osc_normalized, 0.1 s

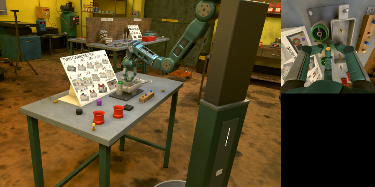R 539 161 103, 0 0 -100, -99 10 0, 8, tips 0 -12 152, 11 6 152, -10 6 152. Base. Camera -726 887 545, 78 -52 -35, -53 -85 7

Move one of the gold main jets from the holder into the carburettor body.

[0.000, 0.000, 0.000, 0.000, 0.000, 0.000, 1.00, 0.000, -0.031, 0.014, 0.042, 0.024, 0.023, -0.044, 0.020, 0.023, 0.000, 0.000, 0.000]
